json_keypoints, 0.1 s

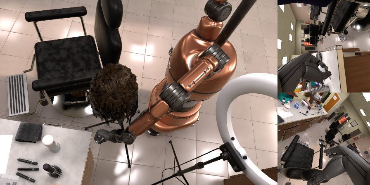R 509 39 1421, 0 0 -100, 100 0 0, 81, tips 13 -10 103, 18 89 104, 3 90 105, -11 90 102. L 486 625 900, 34 48 -81, -89 45 -11, 1, tips 13 -30 104, 14 -50 105, 6 -38 53, -8 -36 47. Camera 355 889 2078, -1 -46 -89, -97 -22 13
{"right": {"points": [509.4, 38.9, 1541.5, 459.1, 38.8, 1421.5, 559.7, 38.9, 1421.5], "thumb": [12.5, -10.3, 103.3], "index": [17.8, 89.0, 104.3], "middle": [3.3, 89.6, 105.3], "ring": [-10.6, 89.9, 102.2]}, "left": {"points": [445.7, 567.8, 997.2, 476.8, 630.1, 898.9, 495.7, 620.6, 901.1], "thumb": [13.3, -30.2, 104.2], "index": [13.6, -49.9, 104.9], "middle": [5.6, -38.1, 52.5], "ring": [-8.3, -35.7, 46.7]}}

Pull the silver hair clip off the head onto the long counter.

{"right": {"points": [509.3, 38.7, 1541.5, 459.0, 38.6, 1421.5, 559.6, 38.7, 1421.5]}, "left": {"points": [468.0, 564.7, 959.6, 511.8, 636.4, 873.4, 528.2, 625.0, 874.6], "thumb": [14.7, -40.5, 101.0], "index": [15.0, -39.8, 101.3], "middle": [5.5, -38.2, 52.4], "ring": [-8.2, -35.8, 46.6]}}
